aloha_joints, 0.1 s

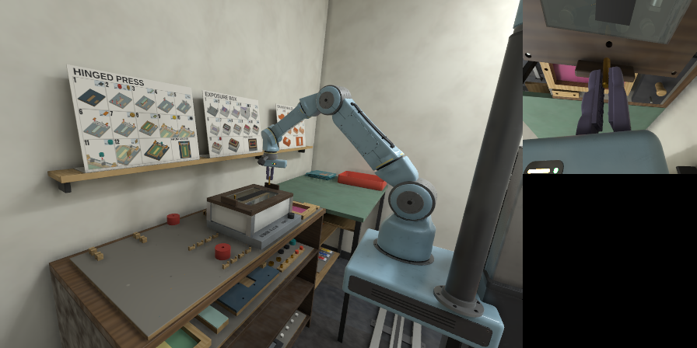R joints 5 40 -7 84 -13 67 39, 632 -92 1004, 0 0 -100, 94 35 0, 6. Torso joints 544. Base. Camera 70 826 1254, 54 -82 -21, -83 -56 6
[0.088, 0.693, -0.118, 1.467, -0.229, 1.161, 0.674, 0.09, 0.544, 0.000, 0.000, 0.000]

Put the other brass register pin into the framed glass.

[0.081, 0.709, -0.117, 1.476, -0.207, 1.128, 0.702, 0.01, 0.544, 0.000, 0.000, 0.000]
